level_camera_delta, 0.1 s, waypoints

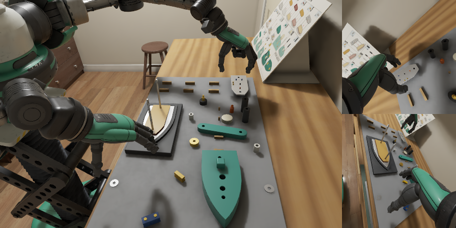R -132 347 325, 0 100 0, 80 0 61, 96, tips 15 -12 123, 21 106 124, 4 106 125, -13 107 122, -28 104 102. L 184 348 691, 1 100 4, -98 1 19, 68, tips 15 -5 124, 24 -88 125, 6 -89 125, -10 -40 66, -21 -39 59. Base. Camera 442, -5 60 80, 100 9 0

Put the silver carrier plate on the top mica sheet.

R500500500t500500500 L523537515500499499499t500500500i500500500m500500500r500500500l500501502 B501499499
